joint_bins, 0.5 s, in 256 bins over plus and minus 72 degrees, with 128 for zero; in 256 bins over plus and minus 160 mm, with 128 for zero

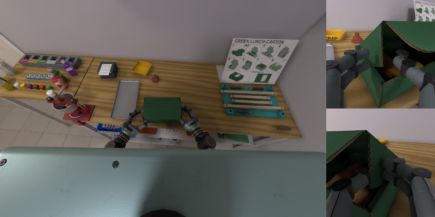R joints -31 -5 104 105 -33 -23, 422 -99 103, 86 50 -8, 49 -87 -4, 0, tips 0 -8 146, 12 9 145, -12 10 146. L joints -38 1 109 112 -32 -26, 386 126 107, 86 -49 -10, -49 -87 4, 37, tips 0 29 145, 12 -25 146, -12 -26 146. Torso joints 782. Base. Head 1 63. Camera 112 1 724, 46 1 -89, 2 -100 0

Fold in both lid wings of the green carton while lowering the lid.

128 128 128 128 128 128 1 128 128 128 128 128 128 128 128 128 120 161 130 176 133 106 87 128 132 128 128 123 128 128 123 128 128 128 128 128 128 128
